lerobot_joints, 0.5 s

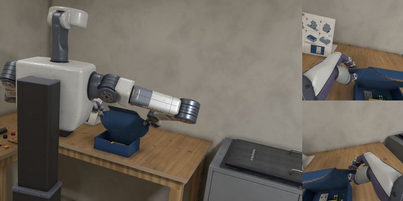R joints 31 79 -58 117 16 -28 125, 538 -313 1025, 39 61 -69, 84 -54 0, 9, tips 15 35 125, 24 60 125, 6 59 126, -10 40 66, -21 39 60. L joints 55 32 -76 102 23 -45 107, 593 -26 1025, 12 -71 -69, -99 -17 0, 9, tips 15 -35 124, 23 -59 126, 6 -59 126, -10 -40 66, -22 -39 60. Torso joints 821. Base. Camera -1173 -608 1630, 95 16 -26, 19 -98 10
{"right_j1.pos": 31.3, "right_j2.pos": 79.2, "right_j3.pos": -58.2, "right_j4.pos": 116.9, "right_j5.pos": 16.0, "right_j6.pos": -28.3, "right_j7.pos": 125.0, "right_grip.pos": 10, "right_thumb_x.pos": 15.2, "right_thumb_y.pos": 35.1, "right_thumb_z.pos": 124.6, "right_index_x.pos": 23.7, "right_index_y.pos": 60.5, "right_index_z.pos": 125.5, "right_middle_x.pos": 6.3, "right_middle_y.pos": 58.5, "right_middle_z.pos": 125.6, "right_ring_x.pos": -9.9, "right_ring_y.pos": 40.2, "right_ring_z.pos": 65.9, "right_little_x.pos": -21.4, "right_little_y.pos": 39.0, "right_little_z.pos": 59.7, "left_j1.pos": 55.3, "left_j2.pos": 32.2, "left_j3.pos": -75.6, "left_j4.pos": 101.9, "left_j5.pos": 22.8, "left_j6.pos": -45.5, "left_j7.pos": 107.4, "left_grip.pos": 10, "left_thumb_x.pos": 15.4, "left_thumb_y.pos": -34.7, "left_thumb_z.pos": 124.2, "left_index_x.pos": 23.5, "left_index_y.pos": -59.4, "left_index_z.pos": 125.6, "left_middle_x.pos": 6.2, "left_middle_y.pos": -59.0, "left_middle_z.pos": 125.6, "left_ring_x.pos": -9.7, "left_ring_y.pos": -40.4, "left_ring_z.pos": 66.2, "left_little_x.pos": -21.5, "left_little_y.pos": -38.9, "left_little_z.pos": 59.9, "t1.pos": 820.6, "forward.pos": 0.0, "left.pos": 0.0, "turn_left.pos": 0.0}

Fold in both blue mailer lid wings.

{"right_j1.pos": 31.4, "right_j2.pos": 79.2, "right_j3.pos": -58.2, "right_j4.pos": 116.9, "right_j5.pos": 16.1, "right_j6.pos": -28.3, "right_j7.pos": 124.9, "right_grip.pos": 0, "right_thumb_x.pos": 15.1, "right_thumb_y.pos": 41.1, "right_thumb_z.pos": 123.6, "right_index_x.pos": 23.9, "right_index_y.pos": 52.1, "right_index_z.pos": 125.4, "right_middle_x.pos": 6.4, "right_middle_y.pos": 52.9, "right_middle_z.pos": 124.7, "right_ring_x.pos": -9.9, "right_ring_y.pos": 40.3, "right_ring_z.pos": 66.0, "right_little_x.pos": -21.1, "right_little_y.pos": 39.1, "right_little_z.pos": 59.8, "left_j1.pos": 55.3, "left_j2.pos": 32.2, "left_j3.pos": -75.6, "left_j4.pos": 101.9, "left_j5.pos": 22.8, "left_j6.pos": -45.5, "left_j7.pos": 107.4, "left_grip.pos": 0, "left_thumb_x.pos": 15.8, "left_thumb_y.pos": -45.5, "left_thumb_z.pos": 121.3, "left_index_x.pos": 23.1, "left_index_y.pos": -49.2, "left_index_z.pos": 123.4, "left_middle_x.pos": 5.8, "left_middle_y.pos": -50.0, "left_middle_z.pos": 123.1, "left_ring_x.pos": -9.7, "left_ring_y.pos": -40.4, "left_ring_z.pos": 64.8, "left_little_x.pos": -21.2, "left_little_y.pos": -38.9, "left_little_z.pos": 59.5, "t1.pos": 820.6, "forward.pos": -0.1, "left.pos": 0.0, "turn_left.pos": 0.0}
